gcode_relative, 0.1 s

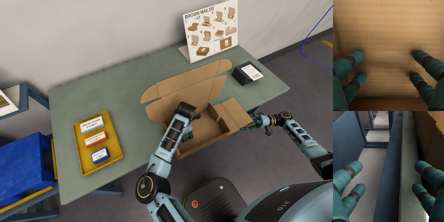R 401 -309 743, 44 89 -14, 6 12 99, 70, tips 19 -43 131, 19 43 131, -19 43 131, -19 -43 131. L 493 63 817, 0 0 -100, -100 3 0, 66, tips 19 41 131, 19 -41 131, -19 -41 131, -19 40 131. Base. Camera 256 255 1561, 46 -21 -87, -45 -89 -3

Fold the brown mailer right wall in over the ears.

T1 G91 G1 X0.3 Y5.8 Z13.5 A0.0 B0.0 C0.0 S69.3
T2 G91 G1 X0.0 Y0.0 Z0.0 A0.0 B0.0 C0.0 S63.7
T2 M100 (thumb) -0.7 -1.0 -0.3
